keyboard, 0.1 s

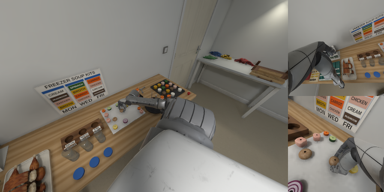R -215 735 588, -16 96 -24, -83 0 56, 20, tips 14 24 134, 17 74 135, 7 48 77, -11 44 69. L -420 128 29, 0 100 0, 86 0 -51, 104, tips 9 10 133, 25 -112 135, 6 -113 135, -11 -113 131. Base. Head -59 43. Camera 764, 0 68 73, 100 0 0

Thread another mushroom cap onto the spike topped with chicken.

R> d6 r10 w3 x16 thumb 0 -2 0 index 0 1 1 ring 0 0 -1
